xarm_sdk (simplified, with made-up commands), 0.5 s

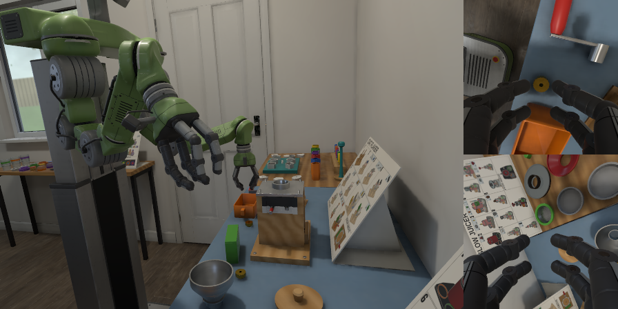R 513 -429 330, 52 -28 -81, -72 38 -59, 24, tips 18 -20 146, 18 20 147, -18 20 146, -18 -20 147. L 421 268 68, 0 0 -100, 96 28 0, 24, tips 19 20 146, 18 -20 146, -18 -20 147, -18 20 146. Base. Camera 699 -873 466, -27 94 -21, 96 26 -8
right.set_servo_cartesian([513.0, -428.8, 329.6, -144.1, -0.4, -117.9])
right.set_gripper_position(159)
right.move_thumb(18.5, -19.9, 146.4)
right.move_index(18.4, 19.7, 146.8)
right.move_middle(-18.4, 20.3, 146.5)
right.move_ring(-18.4, -20.0, 146.6)
left.set_servo_cartesian([420.5, 267.8, 67.7, 179.9, 0.3, 106.0])
left.set_gripper_position(162)
left.move_thumb(18.6, 20.0, 146.5)
left.move_index(18.4, -20.0, 146.2)
left.move_middle(-18.4, -19.8, 146.7)
left.move_ring(-18.4, 20.1, 146.4)
base.move(0.0, 0.0, 0.0)

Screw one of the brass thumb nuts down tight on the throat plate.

right.set_servo_cartesian([512.7, -428.8, 329.7, -144.1, -0.4, -117.9])
right.set_gripper_position(160)
right.move_thumb(18.5, -19.8, 146.8)
right.move_index(18.4, 19.9, 147.1)
right.move_middle(-18.4, 20.2, 146.8)
right.move_ring(-18.4, -20.3, 146.7)
left.set_servo_cartesian([421.3, 267.8, 35.8, 179.9, 0.3, 106.0])
left.set_gripper_position(161)
left.move_thumb(18.6, 20.1, 146.4)
left.move_index(18.4, -20.3, 146.3)
left.move_middle(-18.4, -20.1, 146.8)
left.move_ring(-18.4, 20.4, 146.5)
base.move(0.1, 0.2, 0.0)
